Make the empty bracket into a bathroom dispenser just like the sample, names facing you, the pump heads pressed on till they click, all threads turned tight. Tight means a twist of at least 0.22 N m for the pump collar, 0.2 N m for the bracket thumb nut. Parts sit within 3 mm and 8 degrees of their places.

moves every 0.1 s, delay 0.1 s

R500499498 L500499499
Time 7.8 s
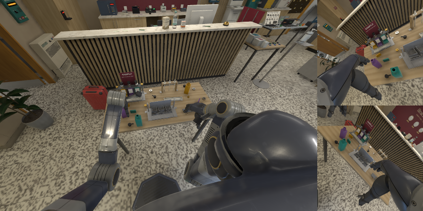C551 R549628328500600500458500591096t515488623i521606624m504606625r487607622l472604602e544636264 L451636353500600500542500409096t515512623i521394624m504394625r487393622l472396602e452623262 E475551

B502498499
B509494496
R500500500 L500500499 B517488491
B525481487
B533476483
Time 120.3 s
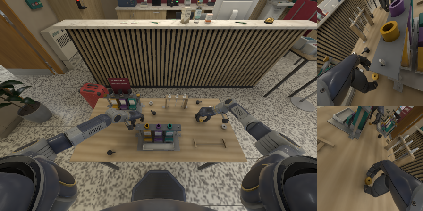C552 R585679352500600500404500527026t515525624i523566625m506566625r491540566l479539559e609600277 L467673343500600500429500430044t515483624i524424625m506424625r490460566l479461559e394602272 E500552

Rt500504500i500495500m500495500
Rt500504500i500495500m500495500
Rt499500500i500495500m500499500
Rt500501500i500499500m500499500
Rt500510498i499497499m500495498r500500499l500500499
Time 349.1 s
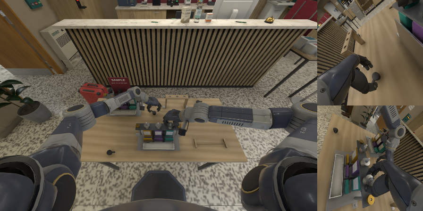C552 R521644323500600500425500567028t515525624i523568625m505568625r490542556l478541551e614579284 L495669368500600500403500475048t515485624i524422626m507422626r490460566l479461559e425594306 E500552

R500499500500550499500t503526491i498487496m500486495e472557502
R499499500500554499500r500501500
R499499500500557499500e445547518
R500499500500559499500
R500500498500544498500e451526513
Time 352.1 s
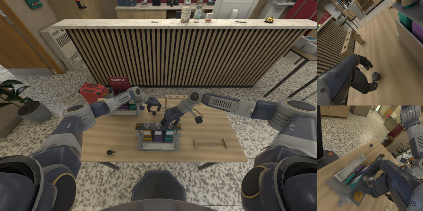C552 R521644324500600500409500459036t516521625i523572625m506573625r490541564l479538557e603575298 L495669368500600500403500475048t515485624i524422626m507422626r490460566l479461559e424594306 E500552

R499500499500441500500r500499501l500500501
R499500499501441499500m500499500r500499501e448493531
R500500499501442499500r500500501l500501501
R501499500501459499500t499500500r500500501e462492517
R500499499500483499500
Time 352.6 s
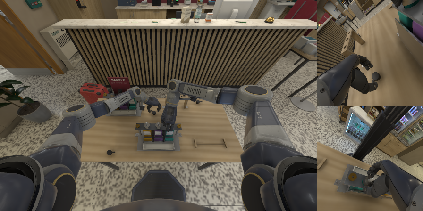C552 R521644323499600499493499400036t516521625i523572625m506572625r490540565l479539559e580573312 L495669368500600500403500475048t515485624i524422626m507422626r490460566l479461559e425594305 E500552

hold
hold
R501500500
hold
Rt500506500i500495500m500496500
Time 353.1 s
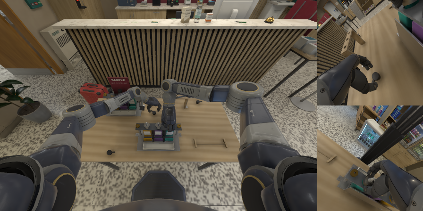C552 R521644323500600499500499400036t515521625i523572625m506572625r490540566l479539559e579572312 L495669368500600500403500475048t515485624i524422626m507422626r490460566l479461559e425594306 E500552

R500500499501501500500
R501500499501502500500m500496500
R501499499500503500500i500499500m500499500
R500499499500510500500t502513497i499495499m500495499r500500499l500500499
R500500499500530500500t503523493i499490497m500491496r500500497l501500497e525505489 L500499499
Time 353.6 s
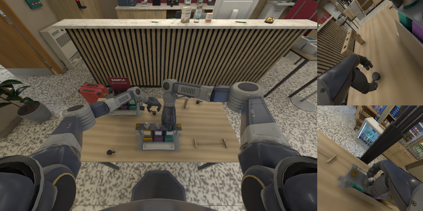C552 R521644324500600500495500400031t514523625i524569626m506570625r490540566l479539559e581573312 L495669368500600500403500475048t515485624i524422626m507422626r490460566l479461559e425594306 E500552

R500500499500549500500t503527491i499487496m500488495
R501500498500557500500r500500497e548507473
R501500498500558501500t503526492i498486497m499487496r500500497l501500498
R500499499501558501500l500500498e545499466
R500499499501555500500r500500497l500500498
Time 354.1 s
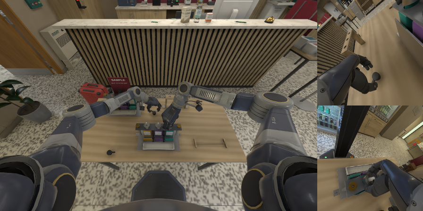C552 R521645324500600500416500446028t514526624i524568625m506569625r490540561l479539555e604575297 L495669368500600500403500475048t515485624i524422626m507422626r490460566l479461559e424594306 E500552

R500499499500546500500t504526491i498487496r500500497l500500498e525488478
R499499500500538501500e515475489
R500500500501534500500r500501498l500501498
R501500499501531500500
R500499498500527500500t504522493i498489497m500489496r500501498e499482502
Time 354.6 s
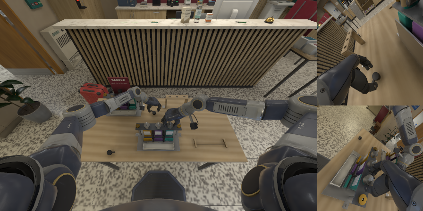C552 R521645324501600500402500522028t514526624i524569625m506569625r490541558l479540552e612561291 L495669368500600500403500475048t515485624i524422626m507422626r490460566l479461559e425594306 E500552

R499500497499524500500t504524492i498487496m500487495r499501498l500501499e503506496 Le501501500
R499500498500524500500
R500499499500526500500r499501499l500501499
R500500499500534500500t504526492r500502499
R500500500500542499500
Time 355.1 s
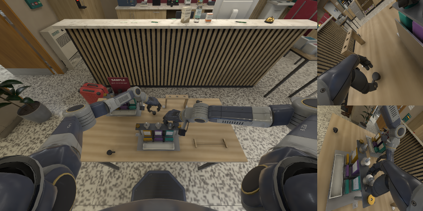C552 R521645323500600499425500566028t515525624i523568625m506569625r490542556l478541551e614576286 L495669368500600500403500475048t515485624i524422626m507422626r490460566l479461559e425594306 E500552

R500499500500549499500
R499499500501554499500e460555511
R499499500501557499500
R499499500500558499500e440536523
R500500499500545499500
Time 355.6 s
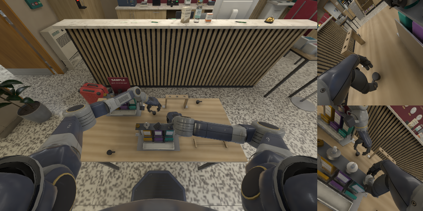C552 R521645324499600500513500599028t515525624i523568625m506569625r490543555l478542551e592605291 L495669368500600500403500475048t515485624i524422626m507422626r490460566l479461559e425594306 E500552

R500499498500522499500
Rt503523493i499489497m500489496
Rt502519495i499491498m500491497
hold
hold
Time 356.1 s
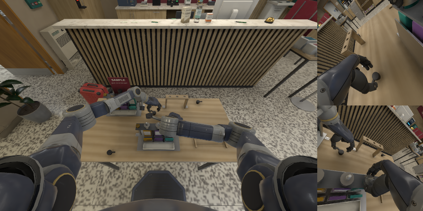C552 R521645323499600500543500590028t515525624i524568625m506569625r490543555l478542551e586608292 L495669368500600500403500475048t515485624i524422626m507422626r490460566l479461559e425594306 E500552

R500499499500499499500t502515496i499493498m500493498
R500499499500494499500t501505499i500498499m500498499e506493503
R500499500500474500500t500499500i500501500m500501500
R500499500500453500500t500498500i500502500m500502500e551467489
R501499498500443500500t499497500i500503500m500503500
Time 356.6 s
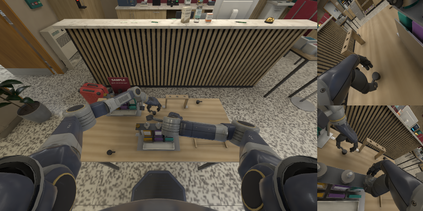C552 R521645324500600500516500599031t516523625i524570625m506570625r490543555l478542551e598600290 L495669368500600500403500475048t515485624i524422626m507422626r490460566l479461559e425594306 E500552

R501500497500442501500m500503500e552448483
R500500497500447501500i500501500
R500499498500452501500t500498500m500501500r500498502l500499502e520436503
R499499499500459501500t500499500m500499500r500498504l500499503
R500498500500469502500m500499500
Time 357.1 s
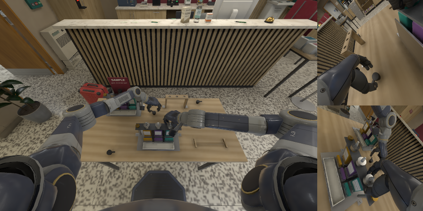C552 R521645323501600500426501567037t515521625i524572625m506573625r490542557l478541552e613568289 L495669368500600500403500475048t515485624i524422626m507422626r490460566l479461559e425594306 E500552

R500498500500476501500
R500499501500479501500e490476510
R499499500500480501500e501508499
R499499499501479500500e508532492
R500500499501472500500r500500502l501499502e506552489
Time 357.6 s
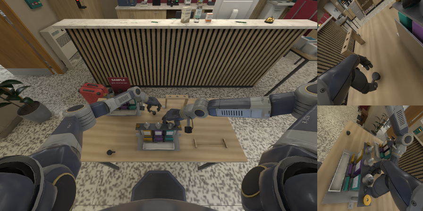C552 R521645324500600500404500529037t515520625i524572625m506572625r490541559l478541554e612563291 L495669368500600500403500475048t515485624i524422626m507422626r490460566l479461559e425594306 E500552

R500500498500465500500t500501500r500498503l501499504e496558494
R500499498500460500500r500498503
R499500499500453500500r500499503l501499502
R499500499500446500500l500500501e463505533
R499500499500442499500l500500501
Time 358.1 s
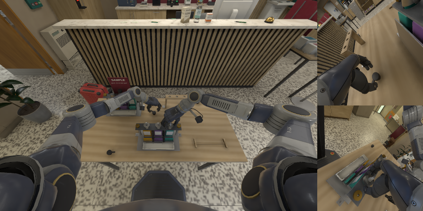C552 R521645324499600500411500455036t515521625i524572625m506572625r490540563l479539558e602580297 L495669368500600500403500475048t515485624i524422626m507422626r490460566l479461559e424594306 E500552

R499499500501441499500r500501501e449492537
R500500499501442499500r500500502l500500501e448485533
R500499499500445499500r500500502e450481527
R500499499500464499500
R500499500501486499500l501500501
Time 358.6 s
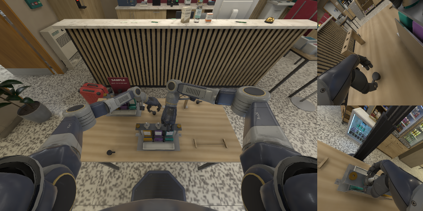C552 R521644323499600499495499400036t515521625i524572625m506572625r490540566l478539559e580573312 L495669368500600500403500475048t515485624i524422626m507422626r490460566l479461559e425594305 E500552

hold
R502500499
R501500499500501500500t500504500i500497500m500497500
R500500499t500506500i500496500m500495500
R500500499500502500500i500496500m500495500
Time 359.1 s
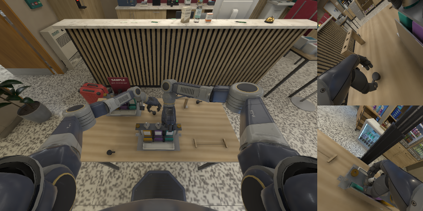C552 R521644324500600500500500400033t515523625i524571625m506571625r490540566l479539560e579573312 L495669368500600500403500475048t515485624i524422626m507422626r490460566l479461559e425594306 E500552

R500500499500503500500t499500500i500496500m500500499
Ri500495500m500501499
R501500499501502500500t500508499i499498500m500496499
R501500499501505500500t502522494i499494498m500490497r500501498l500500498
R500500499500522500500t503525493i498492497m500489497r500500497
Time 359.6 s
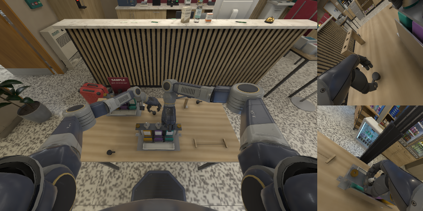C552 R521644324500600500495500400030t515524625i524567626m506570625r490540566l479539560e581574312 L495669368500600500403500475048t515485624i524422626m507422626r490460566l479461559e425594306 E500552

R500500499500541500500t503524492i499490497m499488496l501500497e532507485
R501500498500551500500t503526491i498488496m499486495r500500497
R501500498500553501500t503527490i498487496m499485495r500500497l501500497e544504473
R500499499500553501500t503530489i498485496m500484494r500500497
R500499499500552500500t504533487i498484495m500482493r500500497l500500498
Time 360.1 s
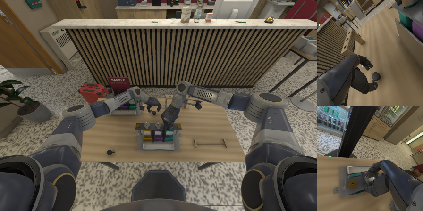C552 R521645323500600500423500436027t515526624i524567625m506569625r490540562l479539556e602576299 L495669368500600500403500475048t515485624i524422626m507422626r490460566l479461559e424594306 E500552

R500499499500551500500r500500497l500500498e532492472
R500499499501549500500l500500498e524476481
R500500499501542500500r500501498l500501498e513468492
R500499499500533500500
R500499499500527500500e502481500
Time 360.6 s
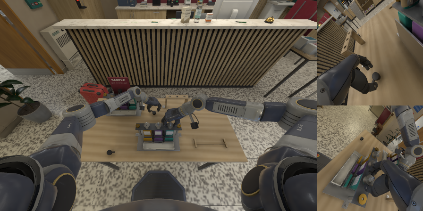C552 R521645324500600500402500519027t515527624i525567625m506569625r490540558l479540552e612565291 L495669368500600500403500475048t515485624i524422626m507422626r490460566l479461559e425594306 E500552

R500500498500526500500r499501499l500501499e504503495
R500500497500528500500e507527488
R500499498500531500500
R500499500500533500500t508533487r500501499l500501499
R500499501501527500500t511533487
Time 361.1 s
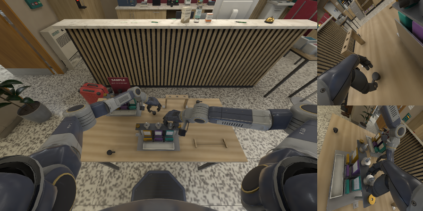C552 R521645323499600499425500566026t509527624i525566625m507570625r490541557l478541551e615580284 L495669368500600500403500475048t515485624i524422626m507422626r490460566l479461559e425594306 E500552

R501499502501514499500
Rt515533487m498480492r500501499
hold
Rt517533487
R501499501500508500500
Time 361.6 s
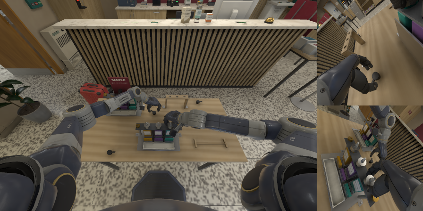C552 R521645323499600500438500578026t508527624i525565625m507570625r490543556l478542551e614585283 L495669368500600500403500475048t515485624i524422626m507422626r490460566l479461559e425594306 E500552

R501499501500520499500
R501499501500521499500t518533486e488521503
R502499501501512500500
hold
R504499501500502499500t510532487m498479491
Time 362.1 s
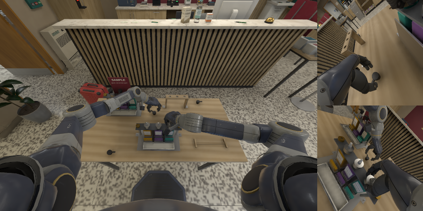C552 R521645323499600500457499590025t517528624i525564624m507571625r490543556l478542551e611592283 L495669368500600500403500475048t515485624i524422626m507422626r490460566l479461559e425594306 E500552

hold
Rt499523491i497487496m499478491
R506498501t495506498i499495498m501490496
Rt496484506i501504501m501504501
Rt496481506i501506501m500506501
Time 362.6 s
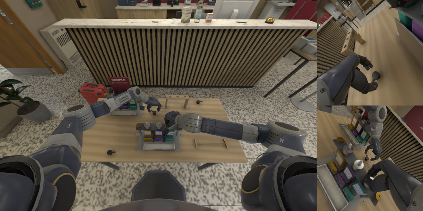C552 R520645323499600500458500591000t529550616i524559623m506566624r490543556l478542551e611592283 L495669368500600500403500475048t515485624i524422626m507422626r490460566l479461559e426594305 E500552

R507497498t495480506i501507501m500507501
R505496498t494481506i501506501m500506501
R504493499t492475506i500508500m500507500r500499502l500499501
R502485500t490477504i499507501m500503500r500498506l501497503
R500476499t487483502m500501500r500499505l500499504
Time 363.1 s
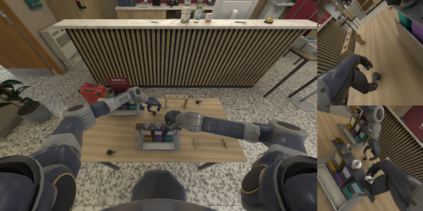C552 R521641324500600500459500591032t526526623i525570625m506576625r490542557l478541551e610590284 L495669368500600500403500475048t515485624i524422626m507422626r490460566l479461559e425594306 E500552

R499473498t491495501i499503501m500499500r500499503l500499503e501484509
R499479498t495502500r500499505l500499506
R499486498t499504500i500501500r500499505
R499493499
R500497499
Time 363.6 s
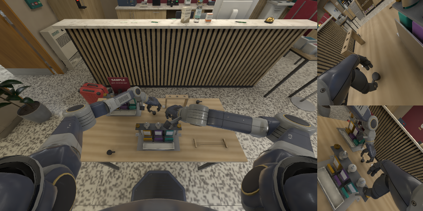C552 R521630324500600500458500591042t515518624i524574626m506575625r490540565l478539559e611585287 L495669368500600500403500475048t515485624i524422626m507422626r490460566l479461559e425594306 E500552

hold
hold
hold
Le503505498
Le504512495
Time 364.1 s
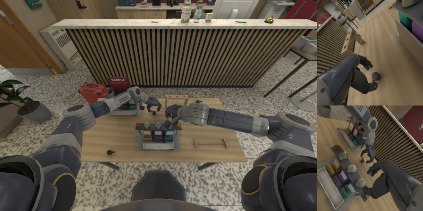C552 R521630324500600500458500591041t515519624i524575625m506575625r490540566l478539559e611585287 L495669368500600500403500475048t515485624i524422626m507422626r490460566l479461559e425595305 E500552

Le506516493
Le507517492
Le508517492
Le509517492
Le511515493
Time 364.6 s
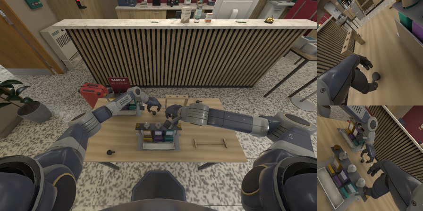C552 R521630324500600500458500591041t515519624i524575625m506575625r490540566l478539559e611585287 L495669368500600500403500475048t515485624i524422626m507422626r490460566l479461559e428604301 E500552

Le512514493
Le513514493
Rt500497500i500504500m500503500 L500497499e511511494
L499485499e503504498
L498471499500499500500e494497501
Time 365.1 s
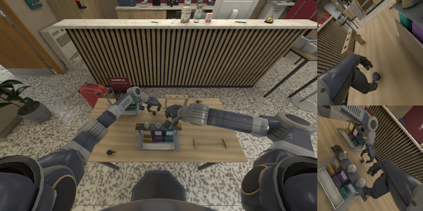C552 R521630324500600500458500591046t515517624i524577625m506578625r490540566l478539559e610585287 L495666368500600500403500475048t515485624i524422626m507422626r490460566l479461559e432610297 E500552

L495456499500496500500e487492503
L491446499500493500500e484489503
L485443498500490500500e482488502
L481442498500487500500e481487501
L476444498499483500500e480487500
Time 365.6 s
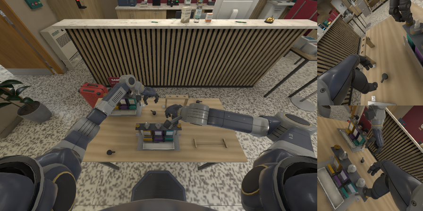C552 R521630324500600500458500591047t515516624i524578625m506578625r490540566l478539559e611585287 L489638368500600501408500460048t515485624i524422626m507422626r490460566l479461559e423605297 E500552

R498500501500501500500 L471446499499480500500e480487499
R493501510500507500500 L467449499500477500500e480487498
R487503521500514500500 L463452498500474500500
R480506532500520500500 L458457498499471500500
R475510540500526500500e451509534 L455461499499468500500
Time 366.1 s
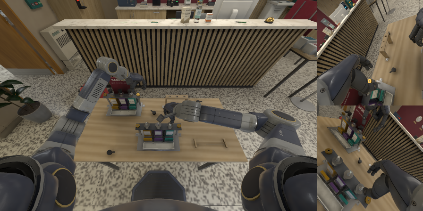C552 R516632333499600500476500597047t515516624i524578625m506578625r490540566l478539559e600588296 L469611368500600501436500423048t515485624i524422626m507422626r490460566l479461559e411599295 E500552

R472514543500528500500e445506533 L452469499500466500500
R473518544501528499500 L454479498500467500500
R474524543501528499500 L467494498500476500500
R476529540501526500500 L482504498500486500500
R480536535501523500500e447507507 L493507499
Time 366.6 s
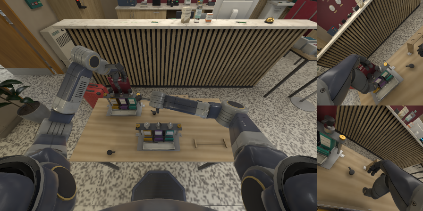C552 R502644357500600499529501596048t515516624i524578625m506578625r490540566l478539559e570593309 L449603367501600501481501402048t515485624i524422626m507422626r490460566l479461559e406597291 E500552

R483542530501520500500e450505503 L500504499499499501500
R488544521502514500500
R493542513502509501500
R497532507501505501500
R500520502
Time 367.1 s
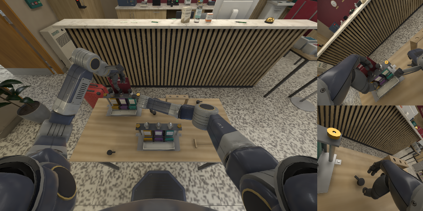C552 R495666368500600499551501586048t515516624i524578625m506578625r490540566l478539559e550598307 L449604367500600500482500402048t515485624i524422626m507422626r490460566l479461559e406597291 E500552

R501510500
R501504499
R501501499
hold
hold
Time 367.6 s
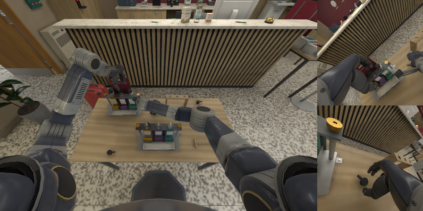C552 R495669368500600500551500586048t515516624i524578625m506578625r490540566l478539559e549599307 L449604367500600500482500402048t515485624i524422626m507422626r490460566l479461559e406597291 E500552

hold
hold
L502499499
R502499499 L503499499
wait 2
R501500499t500501500i500499500m500499500
R500507499t500506500i500495500m500495500
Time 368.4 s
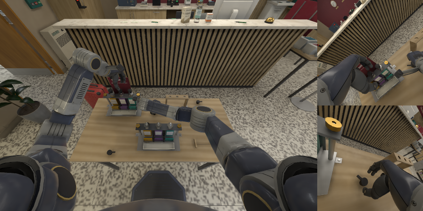C552 R496669368500600500551500586047t515516624i524578625m506578625r490540566l478539559e549599307 L449604367500600500482500402048t515485624i524422626m507422626r490460566l479461559e406597291 E500552

R500513499
R500514499i500495500m500495500
R501511499t500504500i500495500m500495500
R501506499i500495500m500495500
R501503499t500503500i500495500m500495500
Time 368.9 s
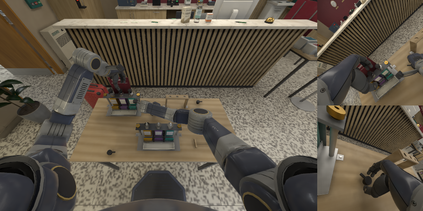C552 R495675368500600500551500586032t515523624i524570626m506570625r490540566l478539559e547601305 L449604367500600500482500402048t515485624i524422626m507422626r490460566l479461559e406597291 E500552

Rt500504500i500494500m500495500
Ri500495500m500495500
Rt499504500i500494500m500495500
Rt499499500i500499500m500495500
Rt500506499i499497499m500498499
